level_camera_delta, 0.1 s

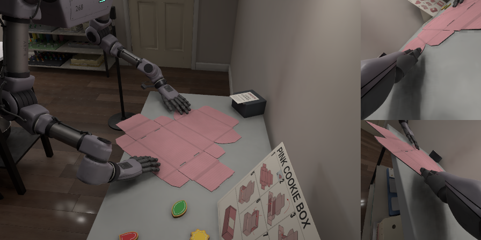R -152 741 707, 17 97 17, 67 -24 70, 30, tips 56 104 75, 30 143 98, 5 154 101, -20 144 98, -44 122 85. L -30 742 1166, 17 97 -17, -67 24 70, 30, tips 55 -104 74, 30 -143 96, 5 -155 100, -20 -145 97, -44 -122 85. Base. Camera 1506, 1 56 83, 100 -2 0

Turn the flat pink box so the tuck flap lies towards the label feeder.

R475506514497501503485t500500500i500498501m500490511r500499501l500500500 L499505509502505504485t501500500i500502502m500509509r500498496l500500500
